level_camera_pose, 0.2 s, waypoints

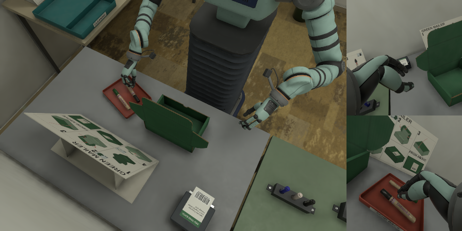R -189 911 620, 11 94 -33, -71 -16 -68, 0, tips 12 34 105, 18 41 105, 4 42 106. L 239 756 374, -52 85 9, 41 15 90, 27, tips 12 -19 104, 18 -59 105, 3 -59 105. Base. Camera 983, -1 89 46, 100 1 0
R453728405511594467429484432000t500500500i500500500m500500500 L560689343448585509541515590027t500500500i500500500m500500500 B500500500

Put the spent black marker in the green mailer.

R452729406509594467425485435014t500488500i501516502m499513501
